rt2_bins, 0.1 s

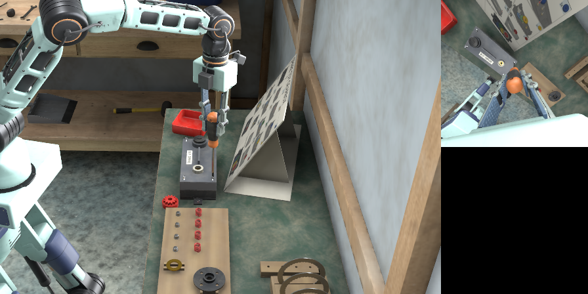R 522 213 246, -1 -1 -100, 93 -36 0, 32. Base. Camera 799 -1054 1051, -16 81 -56, 98 22 3

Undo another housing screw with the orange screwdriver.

0 128 127 128 129 128 84 255 128 128 128
